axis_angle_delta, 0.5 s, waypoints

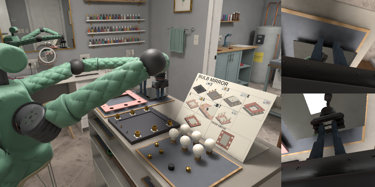R 868 -366 36, -1 -1 -100, 91 -41 0, 23. L 967 -147 36, 0 1 -100, 91 -41 0, 24. Base. Camera -282 -1038 552, 76 55 -35, 59 -81 -2

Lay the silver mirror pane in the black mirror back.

right position: -0.2 0.1 2.2; rotation: 0.34 -0.19 0.92 1.7; gripper: 2.3
left position: -1.3 -1.1 2.3; rotation: -0.43 0.12 0.90 1.7
base: 0.0 0.0 0.0
